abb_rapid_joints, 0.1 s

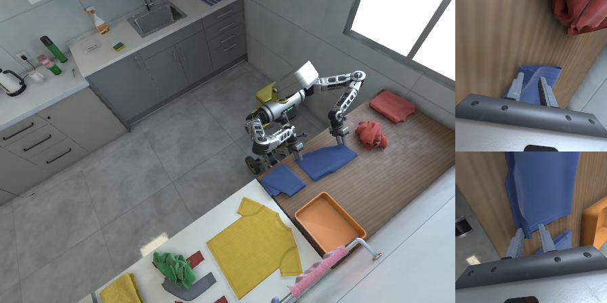R joints 121 29 -119 143 -116 75 28, 356 -102 39, 56 -1 -83, 83 0 56, 30. L joints 108 55 -111 132 58 -72 -5, 442 186 39, 57 0 -82, 82 1 57, 31. Torso joints 242. Base. Camera 769 -720 1345, -49 18 -86, 55 82 -14
T_ROB_R: MoveAbsJ [121.3,29.1,-118.9,142.9,-116.4,74.8,28.3], vmax, fine, tool0;
T_ROB_R: g_MoveTo 30.4;
T_ROB_L: MoveAbsJ [107.7,54.7,-110.7,131.9,58.0,-72.3,-5.3], vmax, fine, tool0;
T_ROB_L: g_MoveTo 30.8;
Set_torso [241.5];
Set_base [0.0,0.0,0.0];

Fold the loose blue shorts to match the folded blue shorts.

T_ROB_R: MoveAbsJ [123.3,30.6,-117.7,142.9,-111.3,73.7,25.2], vmax, fine, tool0;
T_ROB_R: g_MoveTo 31.9;
T_ROB_L: MoveAbsJ [108.7,55.5,-110.2,134.1,58.9,-73.7,-4.9], vmax, fine, tool0;
T_ROB_L: g_MoveTo 32.3;
Set_base [0.2,0.0,0.0];
